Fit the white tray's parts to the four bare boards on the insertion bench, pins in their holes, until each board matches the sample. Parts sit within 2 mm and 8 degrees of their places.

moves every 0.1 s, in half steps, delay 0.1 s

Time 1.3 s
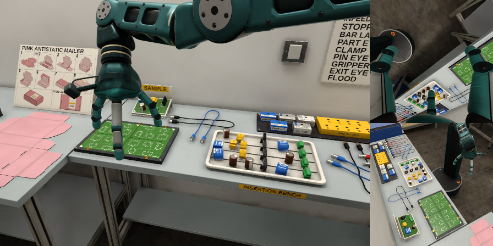C529 R468574377500600500493500600148t500416653i573542653m427542653e519508355

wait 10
R500494500e500494500
R500482500e500482500
R500470500e500470500
R502468499e500468500
R502478499e500478500
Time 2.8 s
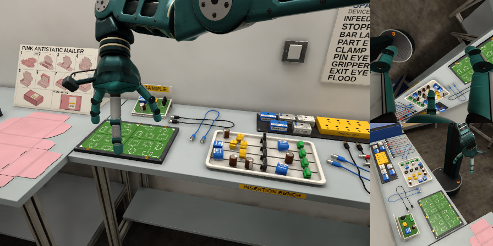C529 R467569377500600500493500600148t500416653i573542653m427542653e519505355

hold
hold
hold
hold
hold
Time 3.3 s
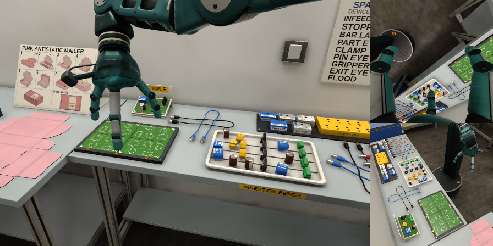C529 R468568377500600500493500600148t500416653i573542653m427542653e519502355

B501500506
B504500520
B507500539
R497502500 B510500554
R496502498 B511501563
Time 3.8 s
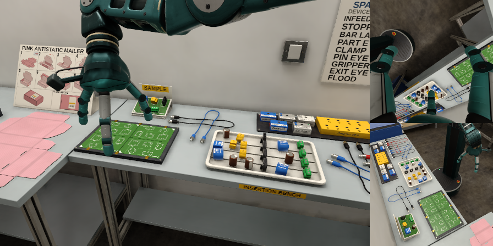C529 R460568368500600500484500599148t500416653i573542653m427542653e512502351

B511501563
R499500498 B510501556
B507500540
B504500522
R504498502 B504500508
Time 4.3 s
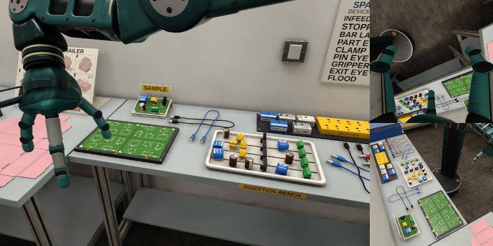C529 R446568349500600500467500594148t500416653i573542653m427542653e501501341

R504498505 B512500508
B523500517
B534501527
R495506507 B544501535
B553502541
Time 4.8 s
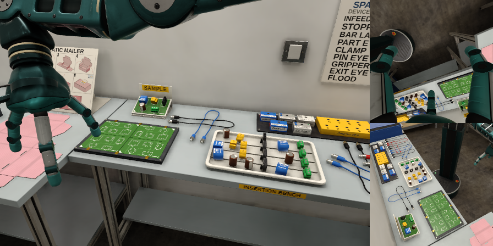C529 R440567350500600500462500592148t500416653i573542653m427542653e496501346

B560503546
R497500500 B565503552
B569503553
B572504555
B572504556
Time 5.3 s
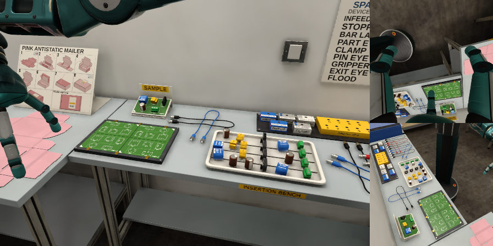C529 R419568354500600500446500584148t500416653i573542653m427542653e476502358

B569504554
B565503550
B560503546
B552502540
B544502534
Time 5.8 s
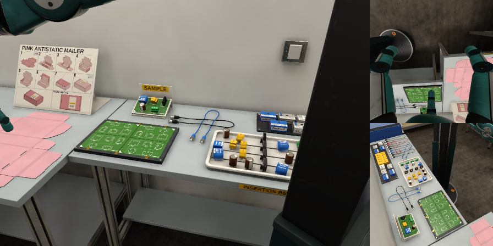C529 R396568353500600500432500573148t500416653i573542653m427542653e452502368

B533501525
R504498499 B523501517
B511501508
R504496499
hold
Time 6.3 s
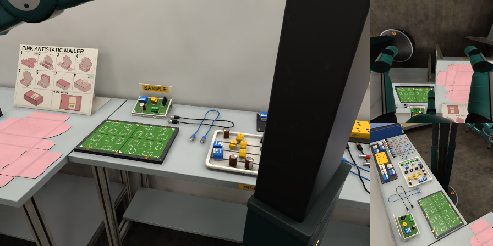C529 R387568353501600500427501568148t500416653i573542653m427542653e440502371

hold
hold
hold
hold
hold
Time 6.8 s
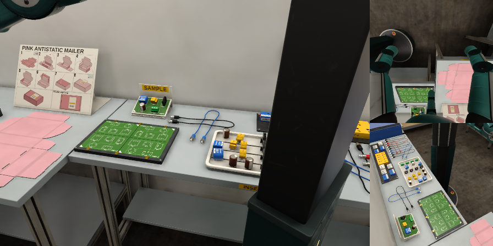C529 R388568352500600500427500568148t500416653i573542653m427542653e440501371

hold
R483496499498510510500t500501500i499500500m501500500 B500500500
R466498503496520520500t500507500i494497500m506497500
R469506519494530524500t500512500i490494500m510494500
R483514538493538519500t500511500i490494500m510494500
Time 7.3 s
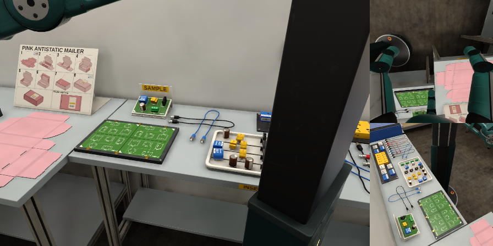C529 R383567352491600499433495575143t500420653i569540653m431540653e441506372

R506520563492546515500t500509500i491495500m509495500
R527522582492550512500t500506500i491495500m509495500
R548528593492550509500t500505500i491495500m509495500
R560528599492550506500t500505500i491495500m509495500
R571532602495548504500t500506500i491495500m509495500
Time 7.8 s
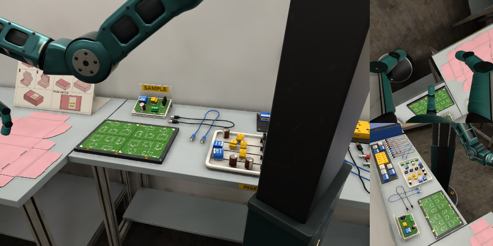C529 R388573371479598498470495595112t500433653i554531653m446531653e455533383

R579532606496548501500t500508500i490495500m509495500
R589534605495548497500t500508500i490494500m510494500
R598536606495550494500t500508500i490494500m510494500
R605538605496552493500t500508500i490494500m510494500
R611538603496554493500t500508500i490494500m510494500
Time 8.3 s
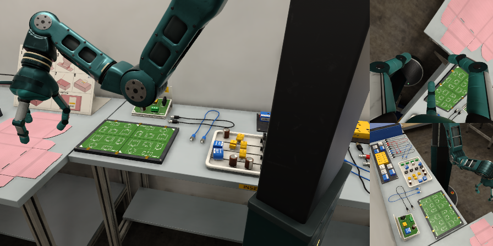C529 R410582398480598502513500599083t500445653i541523653m459523653e478552394

R617538600495558491500t500508500i489494500m511494500
R620540598495562491500t500511500i494497500m506496500
R621540594495564491500t500512500i495497500m505497500
R623542590494566490500t500513500i497498500m504498500
R622542585492568491500t500502499i496498499m504498499
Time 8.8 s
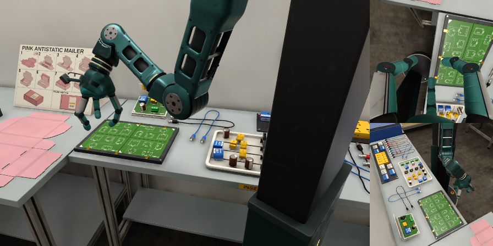C529 R444593425490599505567503574053t500462653i529517653m471517653e506563395

R618542581494570492500t500509497i486492495m514492495
R616542578495572494500t500504500i499500500m501500500
R609540573496570493500t500509499i493496498m507496498
R592538559496562493500t500498501i506504502m494504502
R573532543496550493500t500500501
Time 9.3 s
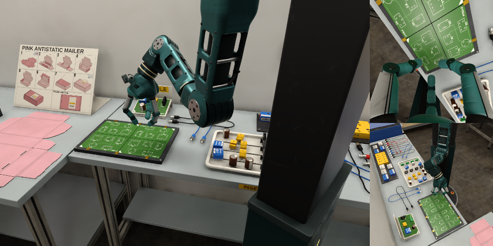C529 R472603444497600502597502522037t500470652i522513651m478512651e518565390

R548524525496530495500
R525514511499514496500
R510506502500506497500
hold
hold
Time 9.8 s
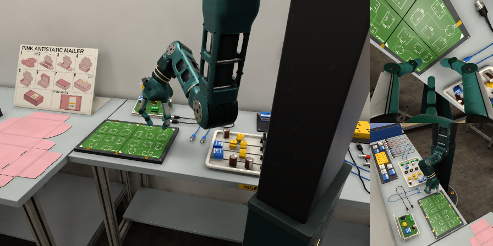C529 R480606447500600500600500507045t500469653i527516652m473515652e519565388

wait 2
R506500498t500506500i496498500m504498500
R515500493500502500500
R538504480500506500500i496498500m504498500
R565508468500510500500t500502499i499500500m501500500
R593514455500516500500t500505498i495497498m505497498
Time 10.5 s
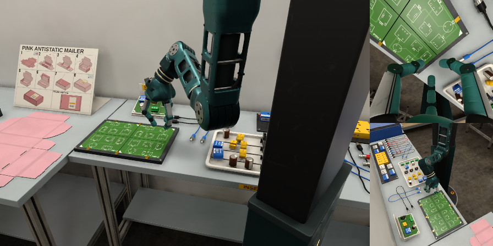C529 R483606445500600500600500505037t500475653i524514652m476514652e521565385

R611518445500524500500t500501500i498499500m502499500
R620522440500532500500t500502499i497498499m503498499
R621522439500538497500t500505499i493496498m507496498
R620522440500548497500t500499501i500500501m500500501
R618522442500556497500t500497501
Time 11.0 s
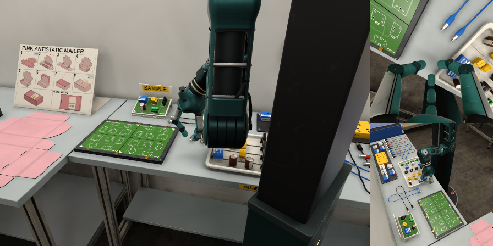C529 R511611432499600500598501482028t500478651i520511651m481511651e521564364

R614522445497560497500
R608522448497562497500
R584520460497552497500
R558518472499538496500
R532514486499520496500
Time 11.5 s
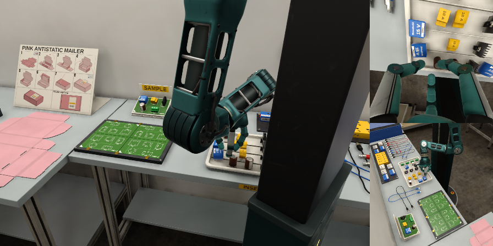C529 R539616418499600500576501435031t500475652i521512653m480512653e503562363

R513508494499508498500
hold
hold
hold
hold
hold
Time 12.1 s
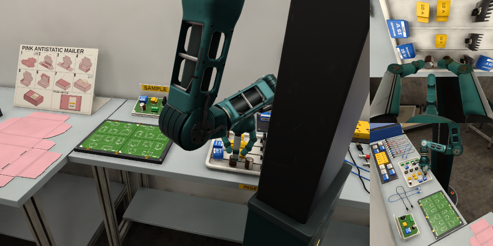C529 R542618417500600500572500430031t500475652i521512653m480512653e502562364

R495500504502494499500
R491502505502490499500
R493512504500490500500
R497524503t500503500i497498500m503498500
R500528503500498500500t500505500i495497500m505497500
R500524500
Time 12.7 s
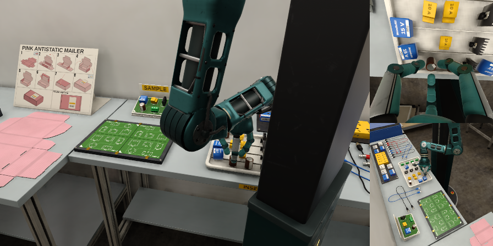C529 R540620418500600500576500435031t500476652i520512653m480512653e503562363

R500514500t500505500i496498500m504498500
Rt500502499i497498498m503498498
Rt500505498i492495496m508495496
Rt500509496i487493493m513493493
Rt500510495i487492493m513493493
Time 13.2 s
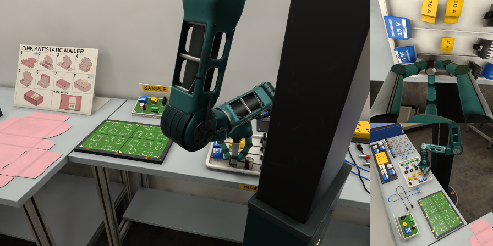C529 R540624418500600500576500435021t500480652i516509652m484509652e503562363

hold
hold
R500490500
R500476500
R497452503500498500500
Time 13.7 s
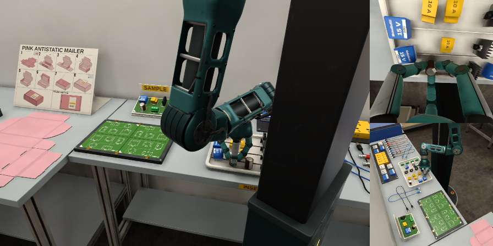C529 R540623418500600500576500435020t500481652i516509652m485509652e503562363

R492434506500494500500
R477438519500480500500
R459456538500464500500
R433476560498446501500
R416492577498436501500
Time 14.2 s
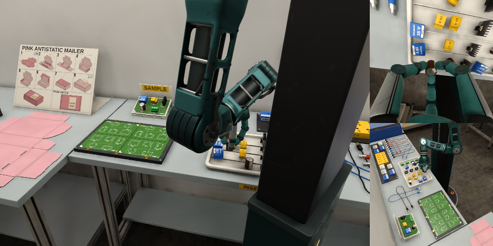C529 R534609423501600500586499449020t500481652i516509652m485509652e511563363

R403500587500436503500
R399500591501440502500
R395500592501448502500
R395500592500454503500
R396500591501462504500
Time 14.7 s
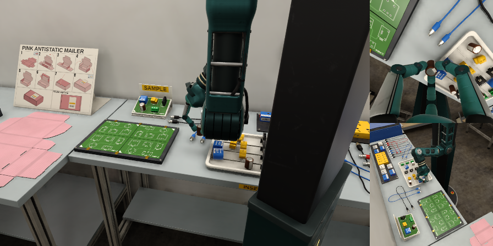C529 R509609445502600500600498499020t500481652i516509652m485509652e523566384

R399502591501466504500
R403514587501472504500
R413526579500476503500
R434542558501484502500
R456552540501490502500
